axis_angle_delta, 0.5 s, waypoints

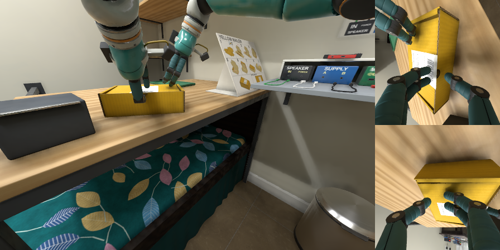R 668 64 932, 16 48 -86, -97 -7 -22, 24, tips 0 -21 145, 12 20 147, -12 20 146. L 544 120 914, 70 12 -70, -69 -13 -71, 26, tips 0 22 145, 12 -21 146, -12 -21 146. Base. Head 0 25. Camera 192 0 978, 91 0 -42, 0 -100 0

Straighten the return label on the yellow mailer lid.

right position: 0.0 -0.1 -0.7; rotation: -0.63 0.77 -0.14 0.4; gripper: 3.2; thumb: 0.0 0.1 0.0; index: 0.0 1.4 0.3; middle: 0.0 0.0 0.0
left position: 1.2 0.1 0.4; gripper: 2.6; thumb: 0.0 0.0 0.0; index: 0.0 0.0 0.0; middle: 0.0 0.0 0.0
base: 0.0 0.0 0.0
